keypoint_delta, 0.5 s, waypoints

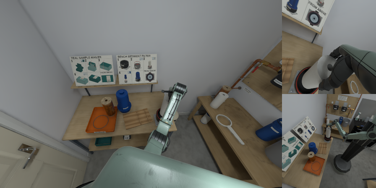R 259 640 564, -1 100 0, 27 0 96, 104, tips 19 -3 148, 27 122 150, 5 119 150, -16 115 145. Base. Head -75 46. Camera 1020, 0 72 70, 100 0 0

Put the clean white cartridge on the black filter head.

R500548500506501513499501485t501546497i499474504m501482500r500500500 E501500
